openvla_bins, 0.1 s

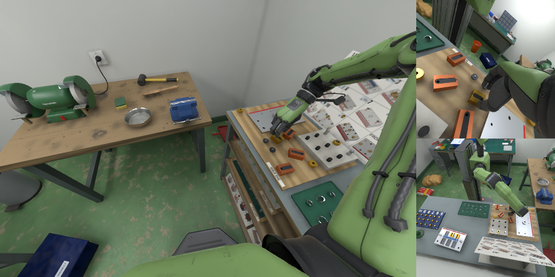R 299 -28 571, -2 65 76, -89 34 -31, 36, tips 15 21 124, 24 72 125, 6 72 125, -10 40 66. Base. Camera 483, 0 -64 -77

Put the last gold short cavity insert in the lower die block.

128 130 131 128 128 128 106 128 128 128 128 128 128 128 128 128 128 128 128 128 128 128
